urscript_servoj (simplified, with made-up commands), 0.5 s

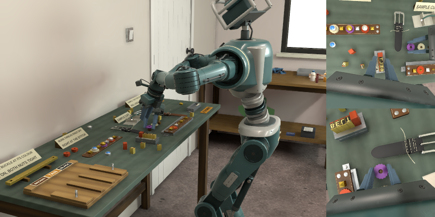R joints 79 4 -104 76 -88 49 -18, 453 132 23, 1 44 -90, 100 -3 -1, 36. L joints 90 82 -101 133 -115 62 43, 399 289 124, 42 -11 -90, -25 -97 0, 23. Torso joints 404. Base. Camera -356 1813 632, 39 -88 -27, -92 -40 0
right: servoj([1.3862, 0.0638, -1.8127, 1.3195, -1.5411, 0.8488, -0.3175])
right: rq_move(172)
left: servoj([1.5706, 1.4300, -1.7588, 2.3277, -2.0032, 1.0906, 0.7505])
left: rq_move(203)
set_torso([0.404])
set_base([0.000, 0.000, 0.0000])

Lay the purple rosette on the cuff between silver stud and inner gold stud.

right: servoj([1.4426, 0.1204, -1.8032, 1.4404, -1.5489, 0.8699, -0.2475])
right: rq_move(166)
left: servoj([1.5708, 1.4298, -1.7587, 2.3285, -2.0036, 1.0913, 0.7514])
